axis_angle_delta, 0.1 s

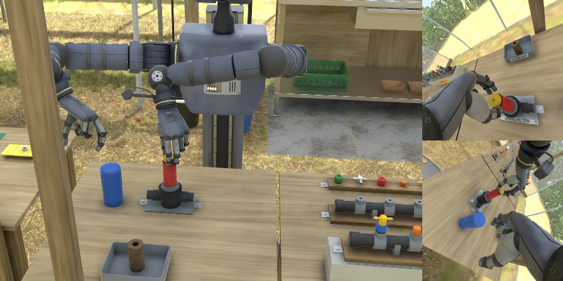R 490 -377 202, 28 -10 -95, 6 99 -9, 79, tips 15 -1 124, 23 94 125, 6 94 125, -10 40 66, -21 39 60. L 485 -138 164, 1 0 -100, -91 -41 -1, 37, tips 16 -21 124, 24 -73 125, 6 -73 125, -10 -40 66, -22 -39 60. Base. Camera 1762 42 930, -87 -4 -49, -5 100 0

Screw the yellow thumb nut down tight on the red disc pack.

right position: 0.0 0.0 0.0; gripper: 7.9; thumb: 0.0 0.1 0.0; index: 0.0 0.0 0.0; middle: 0.0 0.0 0.0; ring: 0.0 0.0 -0.1; little: 0.0 0.0 0.0
left position: -0.1 0.1 -0.1; rotation: 0.01 0.04 1.00 13.7; gripper: 2.5; thumb: -0.1 -0.9 0.0; index: -0.1 0.8 0.0; middle: 0.0 0.8 0.0; ring: 0.0 0.0 0.0; little: 0.0 0.0 0.0
base: 0.0 0.0 0.0
